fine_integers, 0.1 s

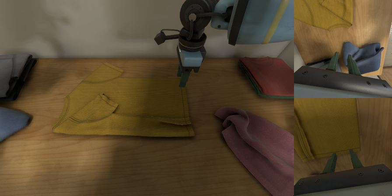R 565 -118 65, -1 0 -100, 100 -1 -1, 41. L 457 377 186, 1 -1 -100, -94 35 -1, 28. Base. Head 0 52. Camera 221 0 397, 62 0 -79, 0 -100 0
56506,-11839,6532,-22308,-22002,126,4075,45713,37707,18604,-17949,25749,-230,2828,0,0,0,-17,9067

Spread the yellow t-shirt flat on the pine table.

58896,-11843,6232,-22352,-22046,29,3575,45709,37707,18561,-17953,25755,-228,2828,-14,5,0,-21,9069
